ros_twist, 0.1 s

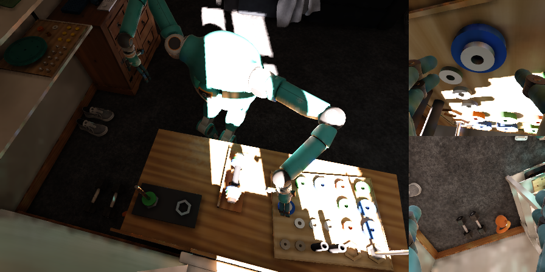R 225 -435 190, 0 -1 -100, 0 100 -1, 126, tips 0 -75 146, 12 74 147, -12 74 147. L 386 601 67, 1 39 -92, -97 -22 -10, 88, tips 0 53 146, 12 -52 147, -12 -52 147. Base. Camera 775 450 1181, -37 -30 -88, -56 83 -4

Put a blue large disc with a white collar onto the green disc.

right_twist: {linear: {x: 0.000, y: 0.000, z: 0.000}, angular: {x: 0.00, y: 0.00, z: 0.00}}
right_gripper: {position: 0.126}
right_thumb: {thumb_x: 0.000, thumb_y: 0.000, thumb_z: 0.000}
right_index: {index_x: 0.000, index_y: 0.000, index_z: 0.000}
right_middle: {middle_x: 0.000, middle_y: 0.000, middle_z: 0.000}
left_twist: {linear: {x: 0.009, y: -0.007, z: 0.000}, angular: {x: 0.22, y: 0.13, z: -0.44}}
left_gripper: {position: 0.088}
left_thumb: {thumb_x: 0.000, thumb_y: 0.000, thumb_z: 0.000}
left_index: {index_x: 0.000, index_y: 0.000, index_z: 0.000}
left_middle: {middle_x: 0.000, middle_y: 0.000, middle_z: 0.000}
cmd_vel: {linear: {x: 0.000, y: 0.000}, angular: {z: 0.00}}
